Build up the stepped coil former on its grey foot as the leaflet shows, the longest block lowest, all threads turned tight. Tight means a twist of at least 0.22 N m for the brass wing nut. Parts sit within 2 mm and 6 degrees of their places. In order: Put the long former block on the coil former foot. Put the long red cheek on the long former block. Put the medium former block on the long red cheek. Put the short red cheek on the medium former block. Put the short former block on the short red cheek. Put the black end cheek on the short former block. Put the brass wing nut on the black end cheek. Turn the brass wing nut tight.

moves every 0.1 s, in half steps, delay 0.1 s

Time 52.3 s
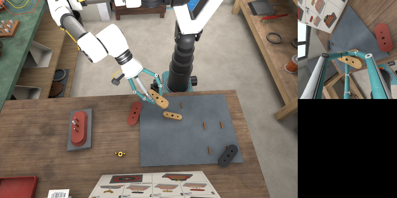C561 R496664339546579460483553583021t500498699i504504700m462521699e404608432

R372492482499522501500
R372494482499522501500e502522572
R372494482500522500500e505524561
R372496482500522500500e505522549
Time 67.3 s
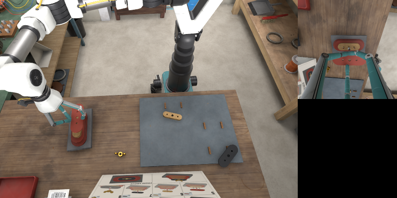C561 R412669322502600500538499593026t500498699i504504700m456525700e408605411

R472516498499500499500
R473516499
R476516499
R483512500
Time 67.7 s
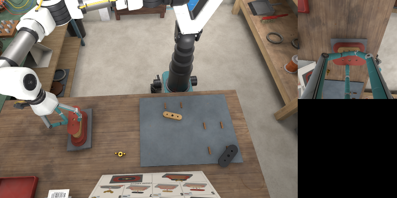C561 R408673321503600500538499593026t500498699i504504700m456525700e408605411

R490510499
R496508501
R500508503
R503506503
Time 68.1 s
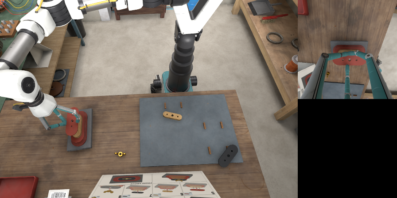C561 R406675321503600500538499593026t500498699i504504700m456525700e408606410

R503506503499500499500
R503504503
R503504503
R503502503
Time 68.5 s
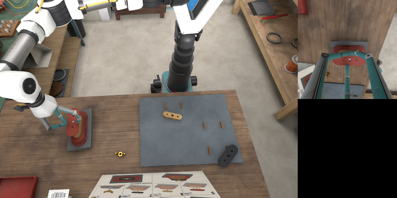C561 R406677321503600500538499593026t500498699i504504700m456525700e408606411

hold
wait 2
R503502503
R503508503
R503516503
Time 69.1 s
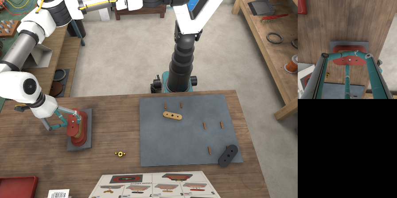C561 R406677321503600500538499593026t500498699i504504700m456525700e408606411

R501520501
R501526501
R503530503
R503530503
